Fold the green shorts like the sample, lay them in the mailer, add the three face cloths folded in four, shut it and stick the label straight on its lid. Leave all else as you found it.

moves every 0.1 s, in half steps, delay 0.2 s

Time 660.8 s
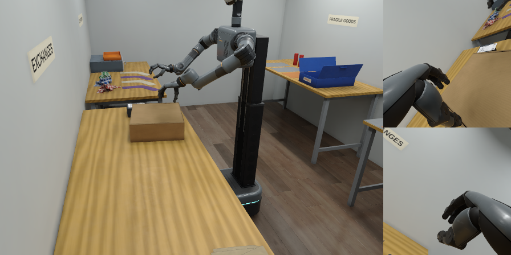C524 R426638798424561478441421484026t517525623i525568624m506568625r486568621e527588873 L463645684476597509591526467070t517496624i527410625m506410625r484410621e567568629

R500520500e500520500 Le502502500
R502524500e500524500 Le504504500
R500528500e500530500 Le504504500
R500532500e500532500 Le504504500
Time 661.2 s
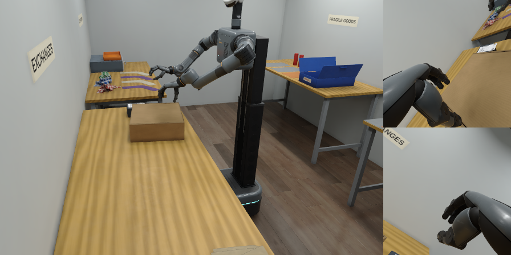C524 R426642798424561478441421484026t517525623i525568624m506568625r486568621e527593873 L463645684476597509591526467070t517496624i527410625m506410625r484410621e567568628

R500534500e500534500 L500498500e504504502
R500536500e500536500 L500498502e506506501
R500540500e500540500 Le506508501
R500540500e500540500 Le506508503
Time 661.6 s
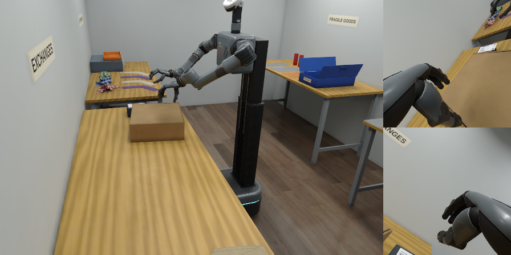C524 R426649798424561478441421484026t517525623i525568624m506568625r486568621e527601872 L463645684476597509591526467070t517496624i527410625m506410625r484410621e568570628

R500542500e500542500 Le508508503
R500542500e500542500 Le508510503
R502544500e500542500 Le508512503
R502544500e500542500 Le511514505
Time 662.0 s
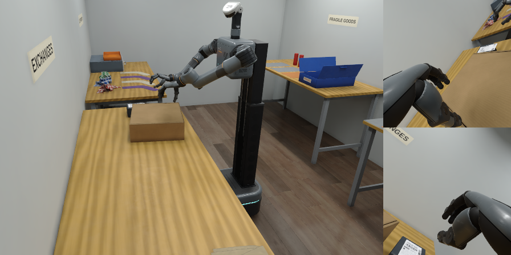C524 R426659798424561478441421484026t517525623i525568624m506568625r486568621e527610872 L463645684476597509591526467070t517496624i527410625m506410625r484410621e570572629

R500542500e500544500 Le511516505
R500542500e500544500 Le511516505
R500540500e500540500 L500498502e511518505
R500538500e500538500 Le511520505
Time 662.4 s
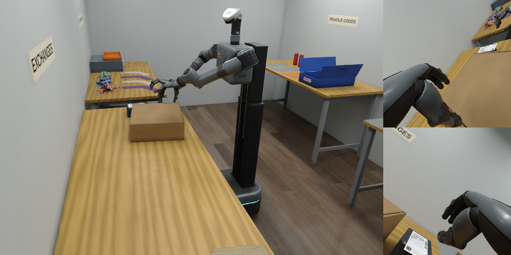C524 R426668798424561478441421484026t517525623i525568624m506568625r486568621e527620872 L463645684476597509591526466070t517496624i527410625m506410625r484410621e572575630

R500536500e500538500 Le511520505
R500534500e500536502 Le511522505
R500530500e500532502 L500500500e511522505
R500526500e500528500 Le508518503
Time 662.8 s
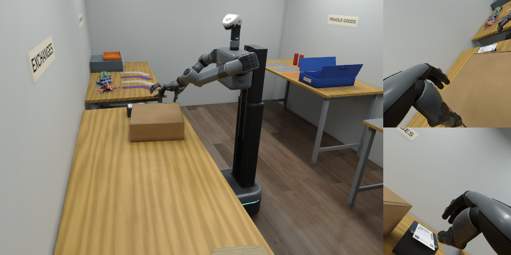C524 R426677798424561478441421484026t517525623i525568624m506568625r486568621e527628872 L463645684476597509591526467070t517496624i527410625m506410625r484410621e574580631

R500522500e500522500 L500500500e506516501
R500520500e500518500 L500500502e504512502
R500516500e500516500 L500502500502500500500e504510502
R500510500 L500502500e500508502
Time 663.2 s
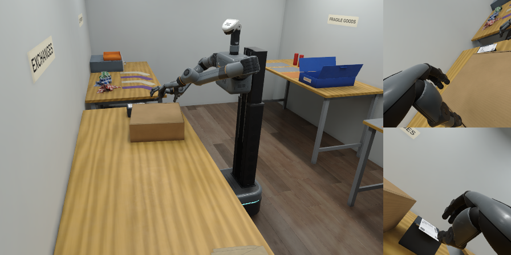C524 R426683798424561478441421484026t517525623i525568624m506568625r486568621e527633873 L463645684476597509591526467070t517496624i527410625m506410625r484410621e576584632

R502506500 Le502504500
hold
hold
hold
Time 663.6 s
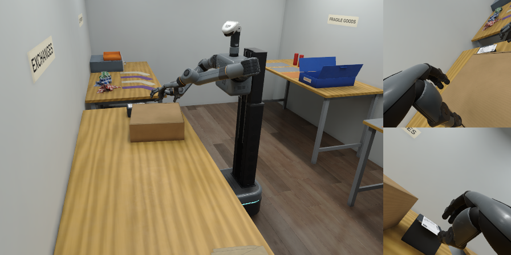C524 R426685798424561478441421484026t517525623i525568624m506568625r486568621e527635873 L463645684476597510591526467070t517496624i527410625m506410625r484410621e576585632

R488514497t500501500m500499500r500499500
R475526492500500502500t500506499i500498500m500498499
R469528489500500504500t500502500i500500501m500499500
R471528489t500499500
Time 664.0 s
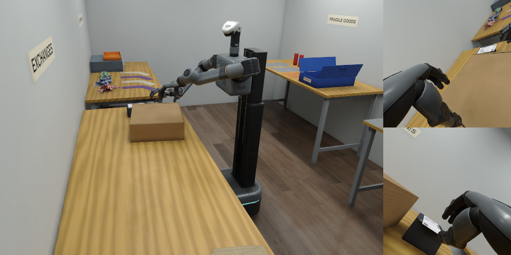C524 R423687797424561478441421484024t517527623i525567624m506567625r486567621e526638871 L463645684476597510591526467070t517496624i527410625m506410625r484410621e576585632

R471528491500500502500
R473526492
R475518492498500502500i500499499
R477508494
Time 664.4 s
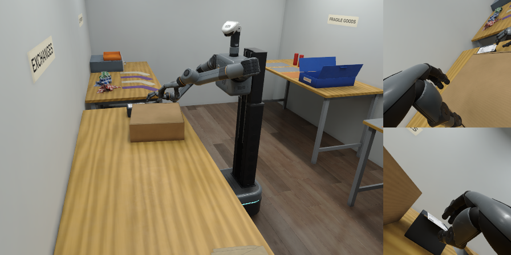C524 R416693795422559478443420484025t517526623i525568625m506567625r486567621e522645866 L463645684476597510591526467070t517496624i527410625m506410625r484410621e576585632

R479502494
R481502494t500501500
R481502494
R479502494
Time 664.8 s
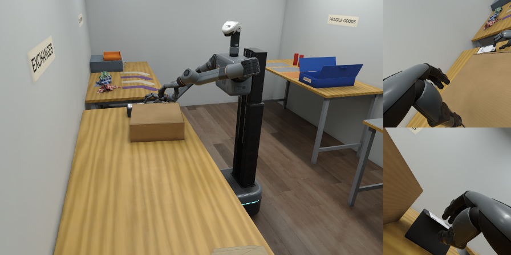C524 R412695794422559478444419484024t517526623i525567624m506567625r486567621e519648863 L463645684476597510591526467070t517496624i527410625m506410625r484410621e576585632

R479502494
R482504496
R488502497
hold
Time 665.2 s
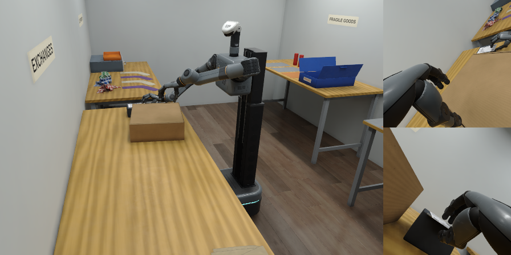C524 R407695793422559478444419484024t517527623i525567624m506567625r486567621e516649860 L463645684476597510591526467070t517496624i527410625m506410625r484410621e576585632

hold
hold
R500496500t500504500i500496500m500494499r500495500
hold
Rt500504500i500496500m500495500r500495500
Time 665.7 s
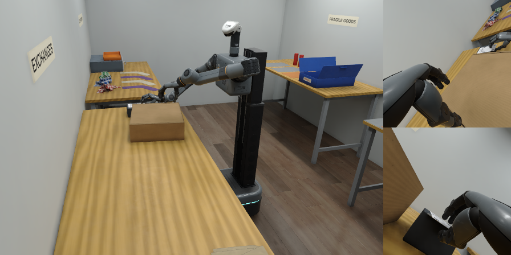C524 R407695793422559478444419484022t517528623i525566624m506566625r486566621e516649860 L463645684476597510591526467070t517496624i527410625m506410625r484410621e576585632

Rt500503500i500496500m500496500r500495500
Rt500503500i500496500m500496500r500495500
Rt500503500i500496500m500495500r500495500
Rt500504500i500496500m500496500r500495500
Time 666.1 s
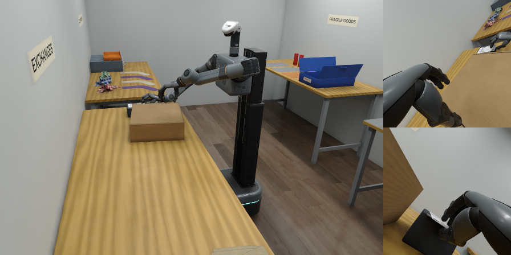C524 R407695793422559478444419484011t517532623i525560624m506559624r486559621e516649860 L463645684476597510591526467070t517496624i527410625m506410625r484410621e576585632

Rt500504500i500496500m500495500r500495500
Rt500504500i500496500m500500501r500495500
R500500500t500505500i500495500m500500499
Rt500502500i500499500m500498499r500499500
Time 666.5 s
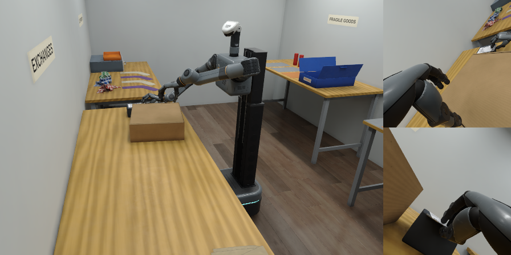C524 R407695793422559478444419484005t517535624i524556625m506556625r487553621e516649860 L463645684476597510591526467070t517496624i527410625m506410625r484410621e576585632

Rt501514495i500494497m500494497r500497498
Rt503526488i499487493m500491496r500495498
Rt505533483i499482491m500489495r500494497
Rt504529486m500488495
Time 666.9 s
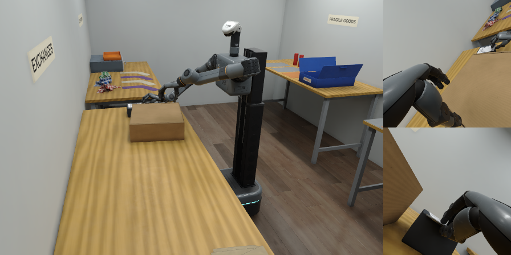C524 R407694793422558478444419484000t517539623i524554624m506555624r487553621e516649860 L464645684476597510591526467070t517496624i527410625m506410625r484410621e576585632

R498504500t504527486r501493497
R498500500
R496496500
R496494500
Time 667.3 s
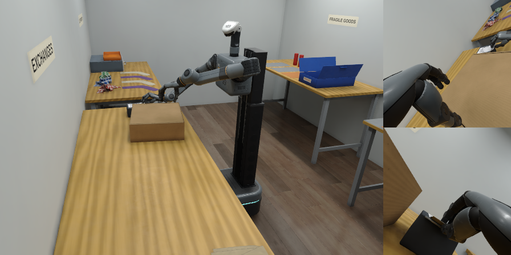C524 R406693793421558478444418484000t517541622i524553624m506554624r487552621e516649860 L464645684476597510591526467070t517496624i527410625m506410625r484410621e576585632

R496494500t505526487
R496492500
R494488499500500498500
R494484499
